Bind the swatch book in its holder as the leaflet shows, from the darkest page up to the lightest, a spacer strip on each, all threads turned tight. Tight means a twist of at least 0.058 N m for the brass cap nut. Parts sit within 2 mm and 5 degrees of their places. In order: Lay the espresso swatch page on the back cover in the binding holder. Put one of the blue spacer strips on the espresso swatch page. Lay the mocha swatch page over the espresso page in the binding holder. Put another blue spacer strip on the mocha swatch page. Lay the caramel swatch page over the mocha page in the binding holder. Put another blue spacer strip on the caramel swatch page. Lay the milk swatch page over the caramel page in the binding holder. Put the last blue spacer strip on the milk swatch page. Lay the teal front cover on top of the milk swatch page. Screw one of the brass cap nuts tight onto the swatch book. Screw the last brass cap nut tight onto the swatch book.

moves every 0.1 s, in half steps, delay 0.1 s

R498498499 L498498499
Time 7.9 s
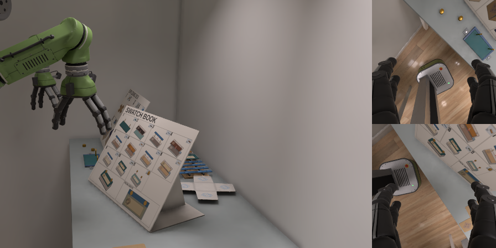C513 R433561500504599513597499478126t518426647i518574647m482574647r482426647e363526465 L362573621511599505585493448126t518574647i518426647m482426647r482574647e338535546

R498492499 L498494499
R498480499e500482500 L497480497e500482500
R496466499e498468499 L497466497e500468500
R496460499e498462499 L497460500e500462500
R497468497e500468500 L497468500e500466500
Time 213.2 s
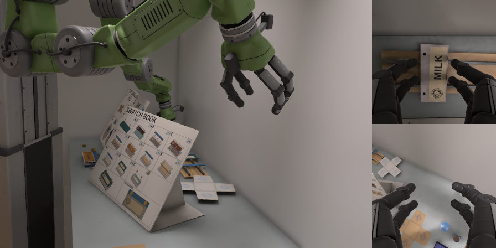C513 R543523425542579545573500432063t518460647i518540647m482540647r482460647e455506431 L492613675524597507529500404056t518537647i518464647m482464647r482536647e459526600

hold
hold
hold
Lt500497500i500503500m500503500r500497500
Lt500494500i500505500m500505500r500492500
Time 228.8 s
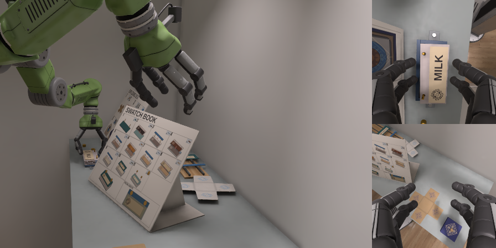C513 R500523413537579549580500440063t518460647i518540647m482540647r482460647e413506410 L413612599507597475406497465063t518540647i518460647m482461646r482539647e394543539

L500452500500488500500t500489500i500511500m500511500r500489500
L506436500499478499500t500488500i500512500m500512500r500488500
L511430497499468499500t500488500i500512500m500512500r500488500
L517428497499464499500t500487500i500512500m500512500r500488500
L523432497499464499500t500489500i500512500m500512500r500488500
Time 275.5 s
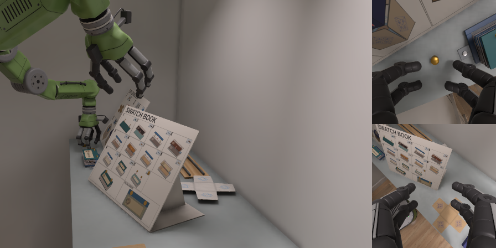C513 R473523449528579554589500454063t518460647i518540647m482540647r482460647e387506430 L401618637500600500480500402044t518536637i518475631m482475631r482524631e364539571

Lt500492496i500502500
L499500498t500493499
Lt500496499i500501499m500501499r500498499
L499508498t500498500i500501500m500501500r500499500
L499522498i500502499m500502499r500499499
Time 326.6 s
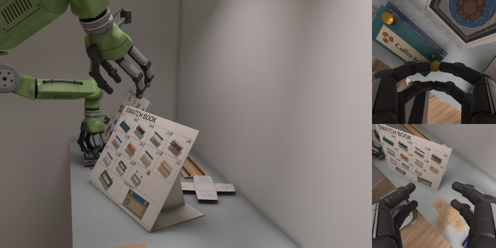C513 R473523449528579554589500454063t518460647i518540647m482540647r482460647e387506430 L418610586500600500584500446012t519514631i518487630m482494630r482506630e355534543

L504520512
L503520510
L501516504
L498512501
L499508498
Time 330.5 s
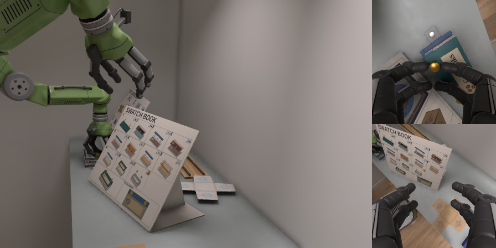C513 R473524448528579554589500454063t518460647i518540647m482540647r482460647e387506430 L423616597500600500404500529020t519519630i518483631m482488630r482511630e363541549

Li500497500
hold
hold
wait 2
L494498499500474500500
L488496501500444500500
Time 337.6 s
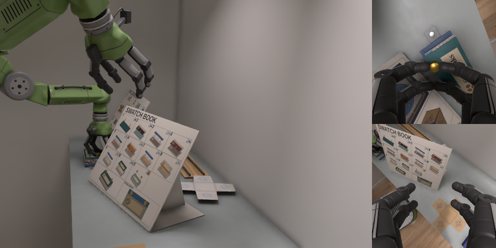C513 R473523449528579554589500454063t518460647i518540647m482540647r482460647e387506430 L423616597500600500405500530012t519515631i518486630m482494630r482507630e363541549

Lt500502500i500498500m500498500r500502500
Lt500505500i500494500m500493500r500507500
Lt500509499i500492500m500487500r500513500
Lt500506500i500494500
Lt500501500i500498500m500492501r500508501
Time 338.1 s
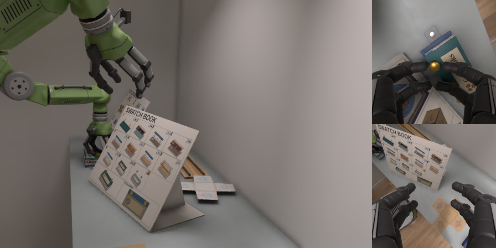C513 R473523448528579554589500454063t518460647i518540647m482540647r482460647e387506430 L423616596500600500405500530027t519522630i518479630m482484630r482516630e363541549

hold
hold
hold
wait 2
L493496500500474500500
L488494501500444500500
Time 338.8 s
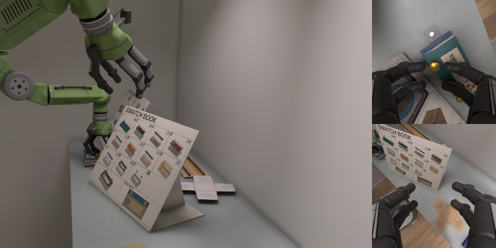C513 R473523448528579554589500454063t518460647i518540647m482540647r482460647e387506430 L423616596500600500405500530027t519522631i518479630m482479631r482521631e363541549

L486494501500418500500e492500496
L482496499500402500500e491502494
L482496496500396500500
L483498493500394500500
L485500489500394500500
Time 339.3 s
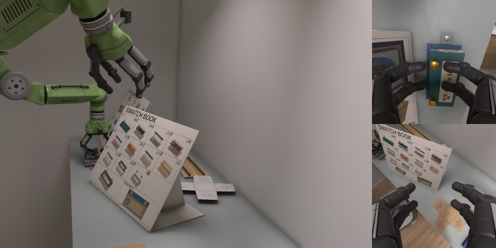C513 R473523448528579554589500454063t518460647i518540647m482540647r482460647e387506430 L419614596500600500415500448027t519521631i518479630m482479631r482521631e360540547

L487500485499394498500
L491500484499394498500
L494500485500394500500
L497498482500394500500
L499500481500394500500
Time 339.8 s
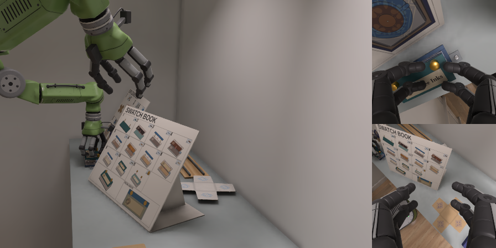C513 R473523448528579554589500454063t518460647i518540647m482540647r482460647e387506430 L417615593500600500486500401027t519521631i518479630m482479631r482521631e357538545

L503500483500394500500
L507502485500396500500
L511502487499394498500e506496501
L512502489499396498500e507498503
L510500493500412500500e508498504
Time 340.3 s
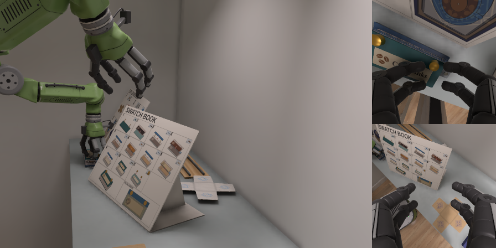C513 R473524448528579554589500454063t518460647i518540647m482540647r482460647e387506430 L418615589500600500575500434027t519521631i518479630m482479631r482521631e357536544

L508502497500432500500t499497500i500503500m500503500r500497500
L504502499500462500500t499495500i500505500m500505500r500495500
L502498499500486500500m500505500r500495500
Lt500497500i500505500m500505500r500495500
Lt500497500i500505500m500505500r500495500
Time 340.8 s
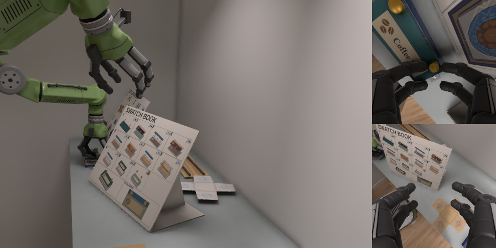C513 R473524448528579554589500454063t518460647i518540647m482540647r482460647e387506430 L421616588500600500598500480019t518517631i518482630m482483631r482517631e359536545

Li500505500m500505500r500495500
Lt500497500i500499500m500505500r500495500
Lt500501500i500499500m500505500r500495500
Lm500505500r500495500
Lm500505500r500495500
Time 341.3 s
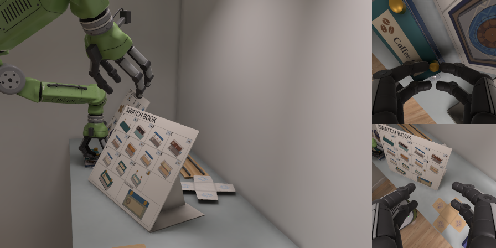C513 R473523448528579554589500454063t518460647i518540647m482540647r482460647e387506430 L421616588500600500598500480014t518515631i518484631m482490631r482510631e359536545

Lt500499499i500501499m500501499r500499499
Lt500496499i500505498m500503498r500497498
Lt500494497i500508496m500506495r500494495
Lt500494497i500510495m500508495r500492495
hold
Lt500494497m500508496r500492496
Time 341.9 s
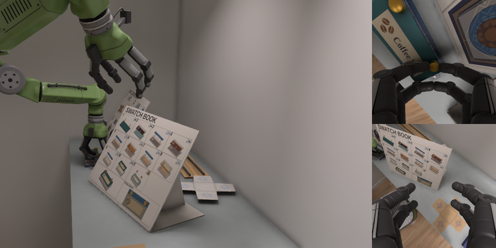C513 R473523448528579554589500454063t518460647i518540647m482540647r482460647e387506430 L420616588500600500598500479011t518513630i518486630m482494629r482506629e359536545

Li500509496
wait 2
L494498502500524500500
L490498503500550500500
L488498504500572500500
L488500507500586500500
L487500509500594500500
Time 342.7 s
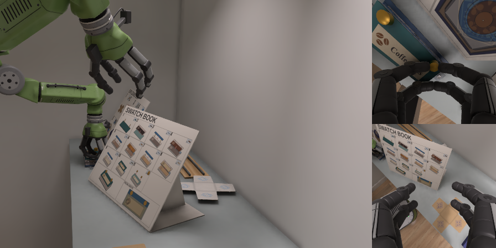C513 R473524448528579554589500454063t518460647i518540647m482540647r482460647e387506430 L419616588500600500586500449011t518513630i518486630m482494629r482506629e358536544

L488498511500594500500
L489498513500594500500
L493498515500596500500
L496500515500596500500
L499498516500594500500
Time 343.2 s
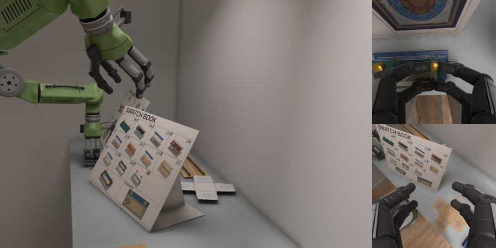C513 R473524448528579554589500454063t518460647i518540647m482540647r482460647e387506430 L417616591500600500516500401011t518513630i518486630m482494629r482506629e357538545

L501498514500594500500
L505500514502594499500
L507500512502594499500
L508498511500594500500
L511498509500594500500
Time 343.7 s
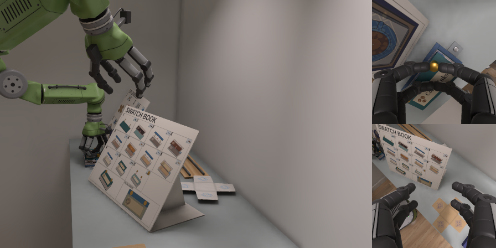C513 R473523448528579554589500454063t518460647i518540647m482540647r482460647e387506430 L418616595500600500434501425011t518513630i518486630m482494629r482506629e359539547

L512500506500596500500
Re500500497 L514498505500596500500e511512509
L514498502500592500500
L512498499500578500500
L508500497500560500500t500496498i500507497m500506497r500494497
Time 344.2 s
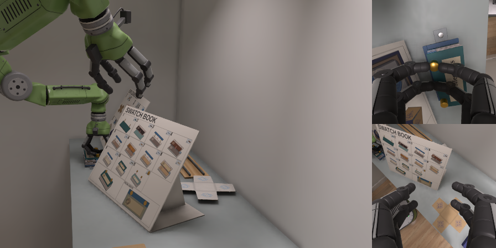C513 R473523448528579554589500454063t518460647i518540647m482540647r482460647e387506430 L421616597500600500400500502010t518513630i518486630m482494629r482506629e362541549

L505500496500536500500t500499499i500503499m500502499r500498499
L500498497t500501500i500499500m500499500r500501500
Lt500501500
Lt500501500i500498500m500498500r500502500
Lt500502500i500497500m500498500r500502500
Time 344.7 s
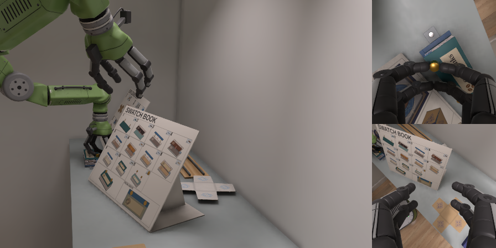C513 R473523449528579554589500454063t518460647i518540647m482540647r482460647e387506430 L423616597500600500405500531014t518515630i518485630m482493630r482508630e363542549

Lt500506500i500494500m500493500r500507500
Lt500509500i500492500m500487500r500513500
Lt500506500i500495500
Lt500501500i500498500m500492501r500508501
hold
hold
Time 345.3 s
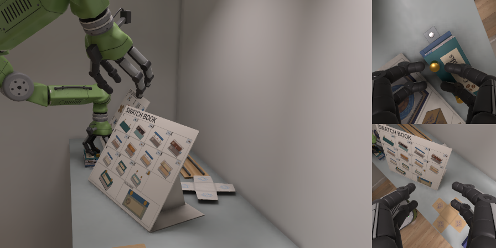C513 R473523448528579554589500454063t518460647i518540647m482540647r482460647e387506430 L423616596500600500405500531029t518523630i518478631m482480630r482520630e363542549

hold
hold
L496496501500474500500
L490494503500444500500
L484494502500420500500
L482496499500404500500
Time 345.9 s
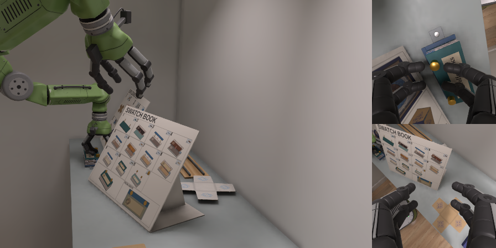C513 R473524449528579554589500454063t518460647i518540647m482540647r482460647e387506430 L422615597500600500400500504028t518522630i518478631m482479631r482521631e362541549

L482496496500396500500
L483496493500394500500
L485498489500394500500
L488500487500394500500
L491500484500394500500
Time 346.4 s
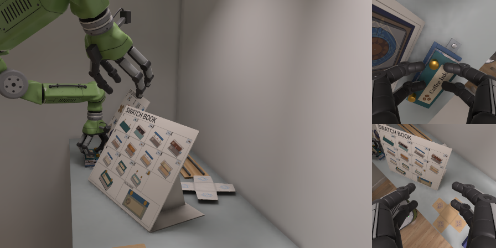C513 R473523448528579554589500454063t518460647i518540647m482540647r482460647e387506430 L417615595500600500440500420028t518522630i518478631m482479631r482521631e359539547

L494500485500394500500
L495500484500394500500
L500498483500394500500
L503498483500394500500e496496495
L505502484500396500500e499500496
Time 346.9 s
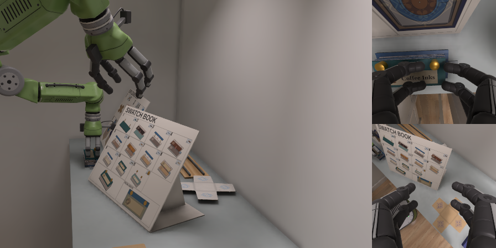C513 R473524448528579554589500454063t518460647i518540647m482540647r482460647e387506430 L417615590500600500543500410028t518522630i518478631m482479631r482521631e357537544

L509502486500394500500
L512502489500396500500
L511502495500412500500
L509502499500432497500t500496500i500503500m500503500r500497500
L504500499500462497500t500494500i500505500m500505500r500495500
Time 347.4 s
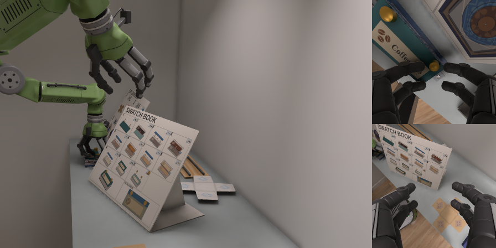C513 R473524448528579554589500454063t518460647i518540647m482540647r482460647e387506430 L420615588500600500595500467028t518522630i518478631m482479631r482521631e358536545

L499498498500486500500i500505500m500505500r500495500
Li500505500m500505500r500495500
Lt500498500i500505500m500505500r500495500
L500500500t500498500i500505500m500505500r500495500
Lt501500500i500505500m500505500r500495500
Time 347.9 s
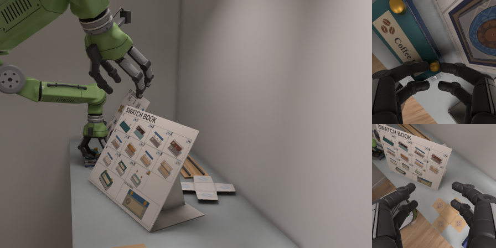C513 R473523448528579554589500454063t518460647i518540647m482540647r482460647e387506430 L420615588500600500598500479014t518516631i518485631m482486631r482514631e358535545

Lt500502500i500500499m500505500r500495500
Li500500499m500505500r500495500
Lm500505500r500495500
Lt500499500m500501500r500499500
Lt500496498i500504498m500503497r500497497
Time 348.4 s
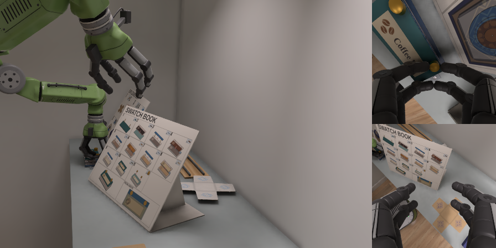C513 R473523448528579554589500454063t518460647i518540647m482540647r482460647e387506430 L420616588500600500598500478016t518517631i518485630m482493631r482507631e359535545

Lt500494497i500508496m500506495r500494495
Lt500494497i500510495m500508494r500492494
Li500509496m500507496r500493496
Lt500494498i500510496m500508496r500492496
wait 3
L496500501500524500500
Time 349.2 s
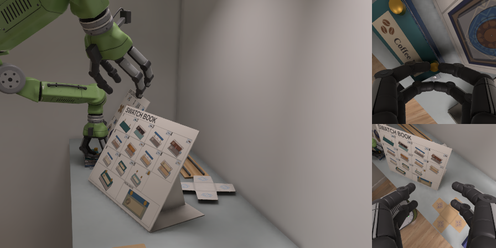C513 R473523448528579554589500454063t518460647i518540647m482540647r482460647e387506430 L420615588500600500598500478010t518513630i518487630m482494629r482506629e359535545

L491500501500550500500
L488500504500572500500
L488500507500586500500
L487500509500594500500
L488500511500594500500
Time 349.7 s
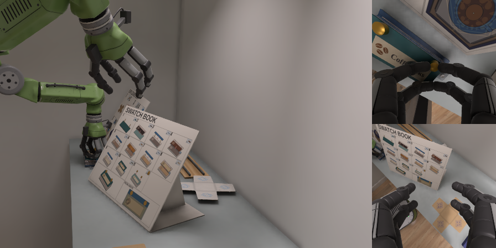C513 R473523448528579554589500454063t518460647i518540647m482540647r482460647e387506430 L418615589500600500576500435010t518513630i518487630m482494629r482506629e357536544

L491500511500594500500
L494500512500594500500
L498500514501594502500
L499500513501594502500
Re500500500 L502500513500594500500e507514507
